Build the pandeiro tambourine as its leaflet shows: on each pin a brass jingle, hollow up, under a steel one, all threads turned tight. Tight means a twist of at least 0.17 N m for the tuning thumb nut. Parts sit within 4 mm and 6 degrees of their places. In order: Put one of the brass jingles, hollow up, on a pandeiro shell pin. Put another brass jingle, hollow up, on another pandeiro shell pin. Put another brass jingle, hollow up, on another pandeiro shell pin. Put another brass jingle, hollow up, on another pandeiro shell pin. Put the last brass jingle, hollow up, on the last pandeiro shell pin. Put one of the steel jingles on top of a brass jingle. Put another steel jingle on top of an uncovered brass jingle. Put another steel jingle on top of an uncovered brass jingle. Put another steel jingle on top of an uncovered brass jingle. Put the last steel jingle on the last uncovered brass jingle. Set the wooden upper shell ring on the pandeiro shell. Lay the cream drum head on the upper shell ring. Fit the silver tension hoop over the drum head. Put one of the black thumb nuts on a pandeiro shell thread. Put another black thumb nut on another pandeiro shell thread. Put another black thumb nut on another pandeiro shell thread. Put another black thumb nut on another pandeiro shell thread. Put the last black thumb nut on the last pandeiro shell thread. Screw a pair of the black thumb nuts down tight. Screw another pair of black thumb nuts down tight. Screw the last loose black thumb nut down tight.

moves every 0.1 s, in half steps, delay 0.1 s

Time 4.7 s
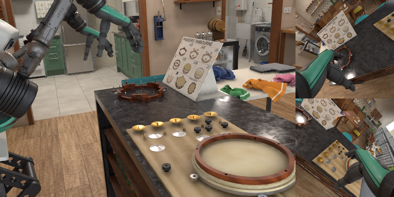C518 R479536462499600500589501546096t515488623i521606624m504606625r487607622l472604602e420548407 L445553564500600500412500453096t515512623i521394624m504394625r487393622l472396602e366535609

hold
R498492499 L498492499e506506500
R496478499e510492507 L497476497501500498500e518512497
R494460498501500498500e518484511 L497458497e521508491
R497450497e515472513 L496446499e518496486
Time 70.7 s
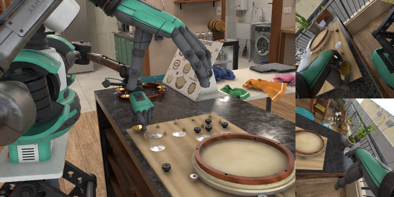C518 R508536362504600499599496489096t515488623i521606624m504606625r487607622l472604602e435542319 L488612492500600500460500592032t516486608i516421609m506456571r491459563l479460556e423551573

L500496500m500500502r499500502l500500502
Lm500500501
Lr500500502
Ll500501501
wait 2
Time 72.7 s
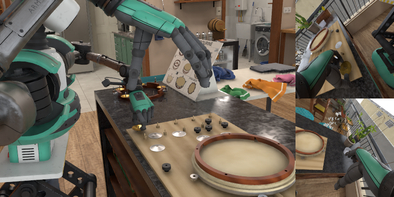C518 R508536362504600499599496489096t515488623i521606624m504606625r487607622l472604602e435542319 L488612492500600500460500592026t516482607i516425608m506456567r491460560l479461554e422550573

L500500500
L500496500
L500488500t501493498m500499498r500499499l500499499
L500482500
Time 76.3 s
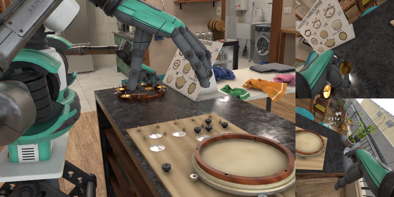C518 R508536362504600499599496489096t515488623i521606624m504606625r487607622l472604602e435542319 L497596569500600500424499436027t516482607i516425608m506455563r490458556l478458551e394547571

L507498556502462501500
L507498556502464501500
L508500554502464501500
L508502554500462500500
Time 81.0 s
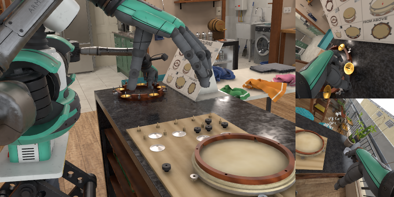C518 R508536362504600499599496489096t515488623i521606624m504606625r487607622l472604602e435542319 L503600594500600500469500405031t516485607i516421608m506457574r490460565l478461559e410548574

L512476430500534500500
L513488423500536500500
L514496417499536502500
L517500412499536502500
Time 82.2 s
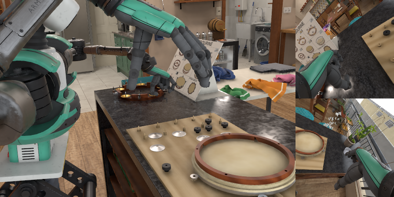C518 R508536362505600499599495489096t515488623i521606624m504606625r487607622l472604602e435542319 L513596539500600500410500456031t516485607i516421608m506457574r490460566l478461559e417547574

L515498411500536500500
L515500411498536499500
L515500411498536499500
L515500411500536500500
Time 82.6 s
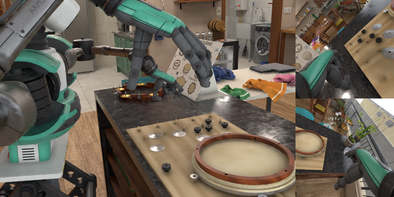C518 R508536362504600499599495489096t515488623i521606624m504606625r487607622l472604602e435543319 L517596520500600500402500482031t516485607i516421608m506457574r490460566l478461559e428547573

L515500411500536500500e555494486
L517500412498536499500
L515504415498536499500
L513510419498534499500
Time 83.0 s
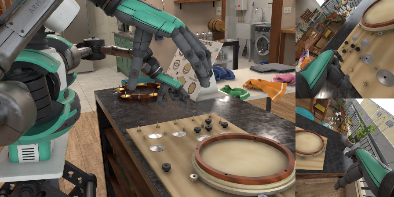C518 R508536362504600499599496489096t515488623i521606624m504606625r487607622l472604602e435543319 L521596500500600500400500509031t516485607i516421608m506457574r490460566l478461559e440546569

L514518426498532499500
L512524434498530499500
L508524450500524500500
L505518469500516500500e520502488
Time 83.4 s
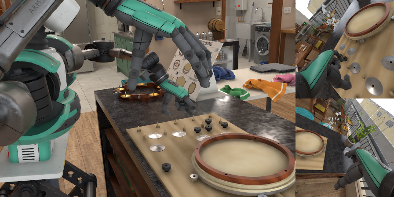C518 R508536362504600499599496489096t515488623i521606624m504606625r487607622l472604602e435543319 L524600485500600500405500532031t516485607i516421608m506457574r490460566l478461559e451548564

L501510485
L500502496498502499500
hold
hold
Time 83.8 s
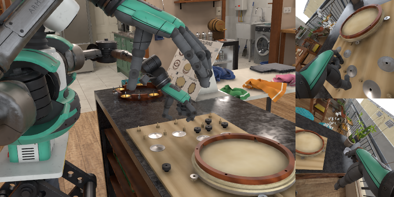C518 R508536362504600499599496489096t515488623i521606624m504606625r487607622l472604602e435542319 L524602482500600500407500537031t516485607i516421608m506457574r490460566l478461559e454549562

hold
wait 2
L497516501
L497534501
L499544502
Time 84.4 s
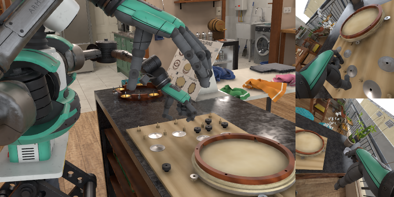C518 R508536362504600499599496489096t515488623i521606624m504606625r487607622l472604602e435542319 L524604482500600500407500537031t516485607i516421608m506457574r490460566l478461559e454549562

L499546502
L500540500
L500530500
L500518500
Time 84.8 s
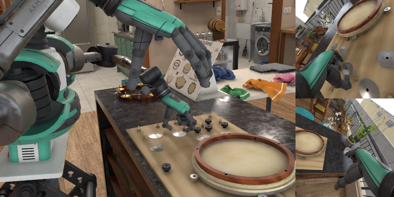C518 R508536362504600499599496489096t515488623i521606624m504606625r487607622l472604602e435542319 L524613482500600500407500537031t516485607i516421608m506457574r490460566l478461559e454554562

hold
hold
hold
Lt500497499i500503499
Lt501495499i501505500
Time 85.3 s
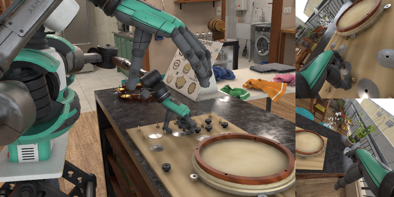C518 R508536362504600499599496489096t515488623i521606624m504606625r487607622l472604602e435542319 L524615482500600500407500537031t516485607i516421608m506457574r490460566l478461559e454555562

hold
Lt501495500i501505500
Lt500496499i500504499m500500499
L498502499t500491498i501508497m500500497r500500497l501500497
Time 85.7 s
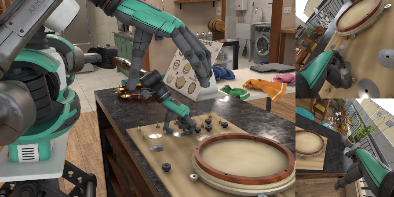C518 R508536362504600499599496489096t515488623i521606624m504606625r487607622l472604602e435542319 L524615482500600500407500537027t516482607i516424608m506457574r490460566l478461559e454555562

Lt501488497i502511496
Lm500500497r500500497
L500504500i502512496m500500497r500500497l501500498
Lm500500497r500500497l501499498
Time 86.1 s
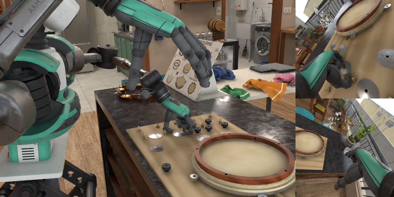C518 R508536362504600499599496489096t515488623i521606624m504606625r487607622l472604602e435542319 L524615482500600500407500537027t516482607i516424608m506457571r490460563l479461557e454555562

Lt500488497m500500497r500500497l500500498
Lm500500497r500500497l500500498
hold
L500500500t500491498i501509497m500500498l500500499
L500502500t500497499i500503499m500500501r500500501
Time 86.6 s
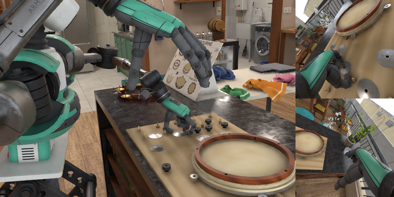C518 R508536362504600499599496489096t515488623i521606624m504606625r487607622l472604602e435542319 L524615482500600500407500537027t516482607i516424608m506457566r491460559l479460553e454555562

Lt500501500i500499500l500500501
hold
Lt500502501i500498501
L500502500t500502501
Lt500503501i500497501
Li499497501
Lt499503501i499497501
Li499497501
Lt500503501
Lt500503501
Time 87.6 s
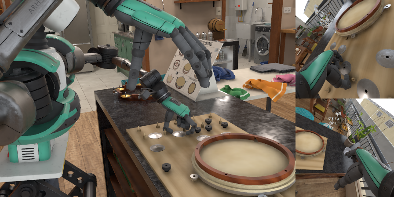C518 R508536362504600499599496489096t515488623i521606624m504606625r487607622l472604602e435542319 L524615482500600500407500537030t515484607i516421608m506457567r491460560l479460554e454555562

Li500497501
L499504502500506500500
L499504502500512500500t501503501
L500504500500522500500i500498501
L500504500500528500500t500503501i500499501
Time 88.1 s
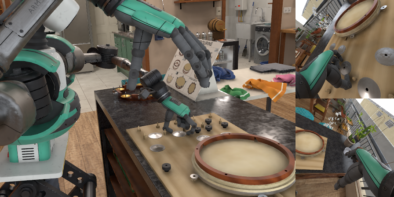C518 R508536362504600499599496489096t515488623i521606624m504606625r487607622l472604602e435542319 L524615482500600500410500543031t517484608i516420608m506457567r491460560l479460554e454554562

L499504502500532500500t499503501
L501506503500530500500i500500501
L500506500500524500500t498502501i500501501
L500506500500516500500
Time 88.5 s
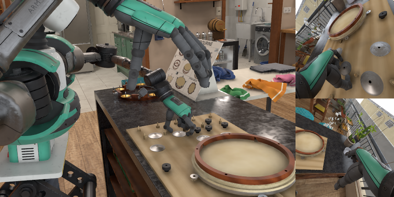C518 R508536362504600499599495489096t515488623i521606624m504606625r487607622l472604602e435542319 L524615482501600500421500561033t518486608i515419609m506457567r491460560l479460554e453554563

Lt497501501
L501508503499504502500i501501500
Lt497500501
Li500502500
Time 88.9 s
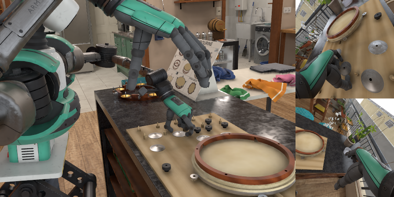C518 R508536362504600499599495489096t515488623i521606624m504606625r487607622l472604602e435542319 L524615482500600499424501565033t517486608i516420609m506457567r491460560l479460554e453553563

Lt497497499i500504499m500500507r499499506l500500505
L501506503t499495499i501509499
L501504503i501505499
L502502501t501496499i501504499r500500502
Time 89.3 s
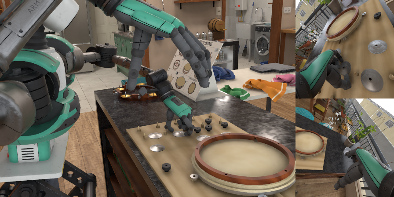C518 R508536362504600499599496489096t515488623i521606624m504606625r487607622l472604602e435542319 L524615482500600500424500565027t516483607i516425608m506457574r490460565l478461559e453553562

Lt500499500
Lt500496499i500505498m500500499r500500499l501500499
Lt500491498i501510497m500500497r500500497l501500497
Lt501488497i502512496
L502502501m500500497r500500497
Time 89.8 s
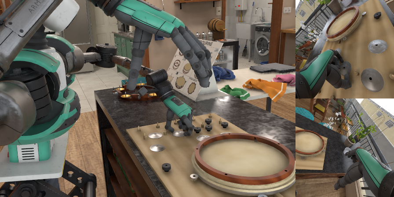C518 R508535362504600499599495489096t515488623i521606624m504606625r487607622l472604602e435542319 L524615482500600500424500566027t516483607i516426608m506457573r490460565l479460558e453554563

Li502513496m500500497r500500497l500500498
Lt500489497m500500497l500500498
Lm500500497r500500497l500499498
hold
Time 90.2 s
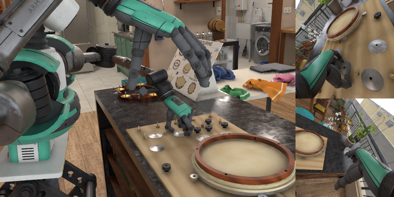C518 R508535362504600499599495489096t515488623i521606624m504606625r487607622l472604602e435542319 L524615482500600500425500566026t517482607i517425608m506457569r490460561l479460555e453553563

Lm500500497r500499497l500499498
hold
L500498500m500500497r500499498l500499498
L500494500
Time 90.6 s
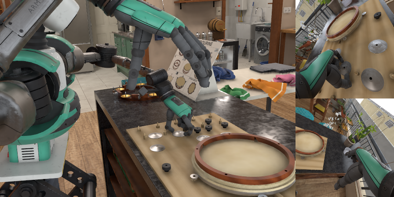C518 R508536362504600499599495489096t515488623i521606624m504606625r487607622l472604602e435542319 L524615482500600500425500566026t517482607i517425608m506456566r490459558l478459553e453553563

L501488498
L500482500i502513495m500499499r500499499l500500499
L500478500
L499466502502498501500
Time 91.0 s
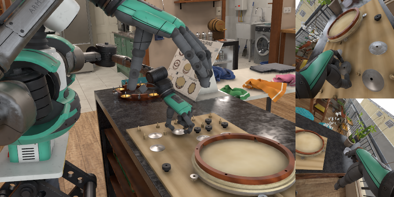C518 R508536362504600499599496489096t515488623i521606624m504606625r487607622l472604602e435542319 L524613482500600500424500566026t517482608i517425608m506456564r490459557l478458551e453553563

L499452506502496501500t499489496m500499499r499499499
L495442518500488500500
L491442534500480500500
L486452556500474500500
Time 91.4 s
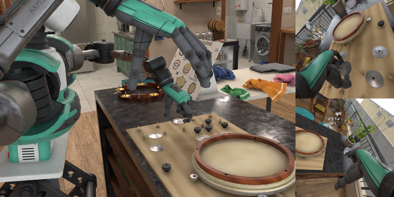C518 R508536362504600499599496489096t515488623i521606624m504606625r487607622l472604602e435542319 L523602485500600500420500560027t517482608i517425608m506455563r490458556l478458551e451550564

L482468577500470500500
L478484597500468500500
L475494611502464501500e413492528
L472500617502462501500e409494522
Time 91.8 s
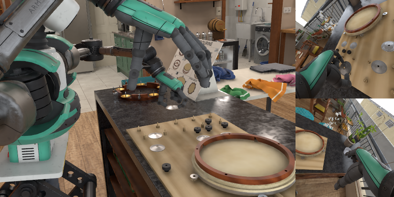C518 R508536362504600499599496489096t515488623i521606624m504606625r487607622l472604602e435542319 L519596503500600500409500541027t517482608i517425608m506455563r489458556l478458551e437547570

L473500619500462500500e406500516
L472500621500464500500
L473498619502464501500
L473500619502462501500
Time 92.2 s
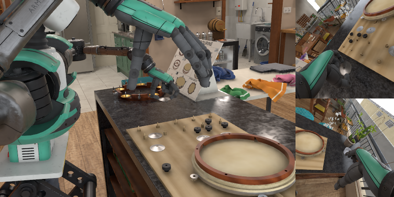C518 R508535362504600499599496489096t515488623i521606624m504606625r487607622l472604602e435542319 L513596529501600500401501513027t517482608i517425608m506455563r489458556l478458551e417547574

L473500619500462500500
L473500619500462500500
L472498621502462501500
L472498621502464501500
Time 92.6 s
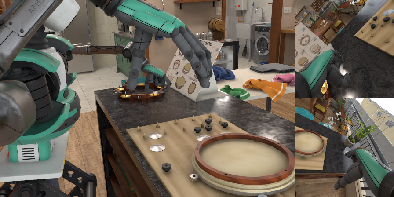C518 R508536362504600499599496489096t515488623i521606624m504606625r487607622l472604602e435542319 L507596555501600500401501485027t517482608i517425608m506455563r489458556l478458551e401547573

L473500619500464500500e467506494
L473500619500462500500e476508494
L473498619502462501500e482504495
L473498619502462501500e490500497
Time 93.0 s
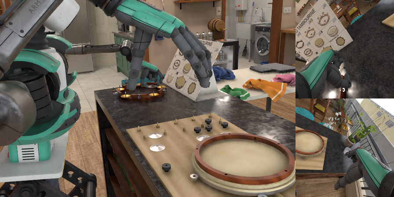C518 R508535362504600499599496489096t515488623i521606624m504606625r487607622l472604602e435542319 L501596581500600500409500458027t517482608i517425608m506455563r489458556l478458551e394547571

L472500621502462501500
L472500621502462501500
L473498619500462500500
L475498620500462500500
